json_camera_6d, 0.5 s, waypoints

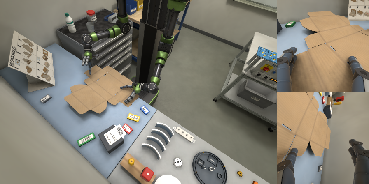R -399 -183 996, 8 95 -29, 10 -30 -95, 126, tips 0 -75 146, 12 74 146, -12 74 146. L -114 19 1003, -89 45 8, -32 -74 58, 126, tips 0 76 145, 12 -74 146, -12 -74 146. Base. Camera 1711, 7 -57 -82
{"right": {"position": [-0.399, -0.183, 0.996], "rotation": [0.992, -0.047, 0.118, 0.098, -0.300, -0.949], "gripper": 0.126, "thumb": [0.000, -0.075, 0.146], "index": [0.012, 0.074, 0.146], "middle": [-0.012, 0.074, 0.146]}, "left": {"position": [-0.114, 0.019, 1.003], "rotation": [-0.321, -0.494, -0.808, -0.325, -0.744, 0.584], "gripper": 0.126, "thumb": [0.000, 0.076, 0.145], "index": [0.012, -0.074, 0.146], "middle": [-0.012, -0.074, 0.146]}, "base": [0.000, 0.000, 0.000]}

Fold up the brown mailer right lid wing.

{"right": {"position": [-0.498, -0.094, 0.953], "rotation": [0.913, -0.302, 0.275, 0.160, -0.354, -0.921], "gripper": 0.126, "thumb": [0.000, -0.075, 0.146], "index": [0.012, 0.074, 0.146], "middle": [-0.012, 0.074, 0.146]}, "left": {"position": [-0.114, 0.022, 1.011], "rotation": [-0.335, -0.499, -0.799, -0.327, -0.734, 0.595], "gripper": 0.126, "thumb": [0.000, 0.075, 0.145], "index": [0.012, -0.074, 0.146], "middle": [-0.012, -0.074, 0.146]}, "base": [0.000, 0.000, 0.000]}
